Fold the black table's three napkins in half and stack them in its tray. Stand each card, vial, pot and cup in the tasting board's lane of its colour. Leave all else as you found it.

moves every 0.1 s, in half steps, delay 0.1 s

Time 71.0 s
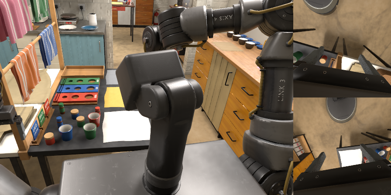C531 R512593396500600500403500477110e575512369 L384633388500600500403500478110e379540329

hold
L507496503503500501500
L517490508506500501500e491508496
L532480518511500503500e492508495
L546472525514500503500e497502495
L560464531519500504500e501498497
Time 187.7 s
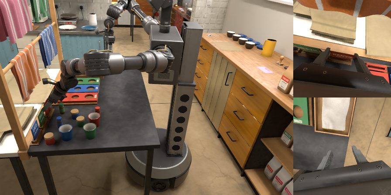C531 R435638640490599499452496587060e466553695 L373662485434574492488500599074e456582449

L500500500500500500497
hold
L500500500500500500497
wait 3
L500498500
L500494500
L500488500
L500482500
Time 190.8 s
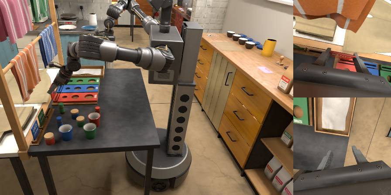C531 R435638640490599499452496587060e466553694 L373651513433574492488500599070e445572470

L498516534
L499512522
L501506509
L500502504
hold
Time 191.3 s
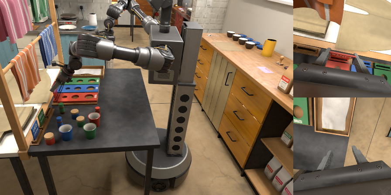C531 R435638640490599499452496587060e466553694 L372654522434574492488500599070e441574478

hold
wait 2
L502502499
L502504499
L502506499
L502506499
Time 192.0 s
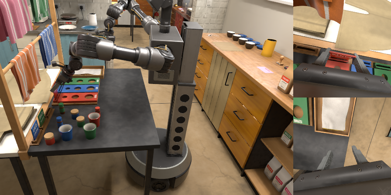C531 R435638640490599499452496587060e466553695 L372655522434574492488500599070e441575478

L502506499
L500506500
L500506500
L500506500
L500506500
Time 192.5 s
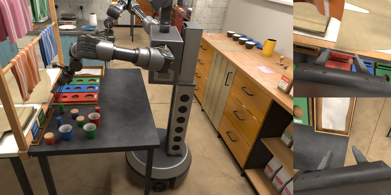C531 R435638640490599499452496587060e466553695 L372657522434574492488500599070e441576478

L500504500
L500504500
L500506500
L500506500
L502506499
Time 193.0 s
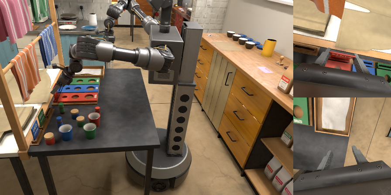C531 R435638640490599499452496587060e466553695 L372658522434574492488500599070e440577478

L503506501
L502506499
L500506500
L500506500
L500506500
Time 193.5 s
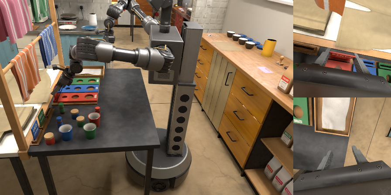C531 R435638640490599499452496587060e466553695 L372660522434574492488500599070e440578478

L500504500
L500504500
L500504500
hold
hold
L500502500502500499511
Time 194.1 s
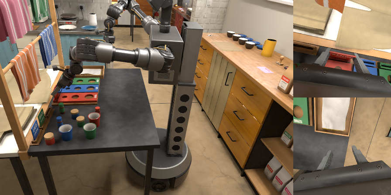C531 R435638640490599499452496587060e466553695 L372661522433574491488500599070e440579478

hold
hold
hold
hold
hold
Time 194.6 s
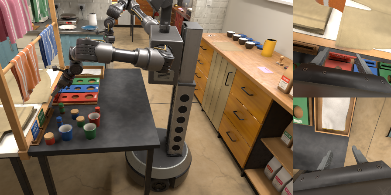C531 R435638640490599499452496587060e466553695 L372661522434575492488500599081e440579478

L508490502
L518480503
L532464502
L540456496e515458493
L537460477
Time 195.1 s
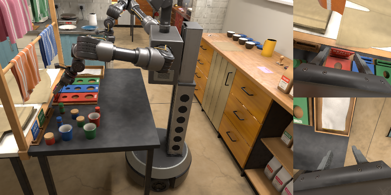C531 R435638640490599499452496587060e466553695 L377656522434574492488499599081e441576477

L528474454
L518490430
L509496416
L506500411
L507500413
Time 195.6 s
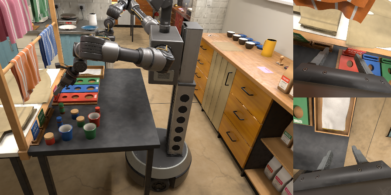C531 R435638640490599499452496587060e466553695 L382651507434574492488500599081e448571464

L509500412e549510427
L509498412
L508498410
L506500411
L507500413
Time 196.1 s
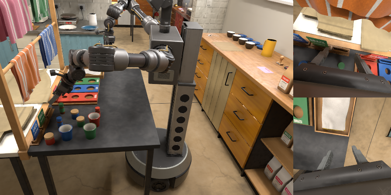C531 R435638640490599499452496587060e466553695 L384651485434574492488500599081e461575445

L505500414
L503504418e551518454
L497510427e540518466
L484522448e518514484
L473532472e496516500
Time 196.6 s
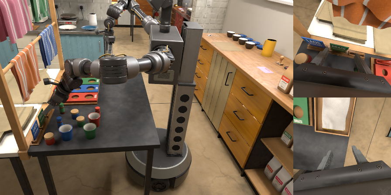C531 R435638640490599499452496587060e466553695 L385653465434575492488500599081e475580432

L473530491e484516508
L482522497
L490510499
hold
hold
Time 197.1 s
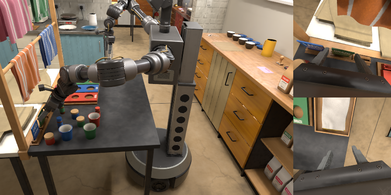C531 R435638640490599499452496587060e466553695 L380658462434575492488500599081e473583433

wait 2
L497502499
L494506499
L493510500500502500500
L493510500
L492508498
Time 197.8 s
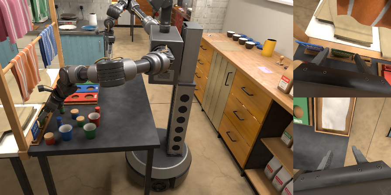C531 R435638640490599499452496587060e466553695 L379659462434574492488500599081e472584433

L492508498
L493508500
L493508500
L493508500
hold
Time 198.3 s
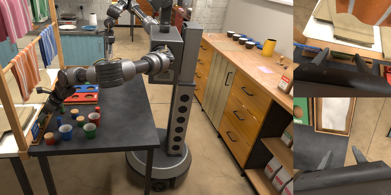C531 R435638640490599499452496587060e466553695 L377662462434575493488500599081e470585434

hold
hold
hold
L500498500500500500497
hold
hold
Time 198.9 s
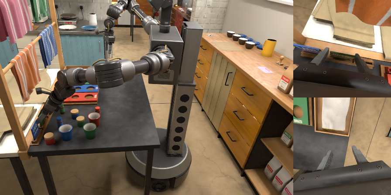C531 R435638640490599499452496587060e466553695 L376662462434575493489500599079e470586435

L500500500500500500497
hold
L500500500500500500497
hold
L500500500498500501497
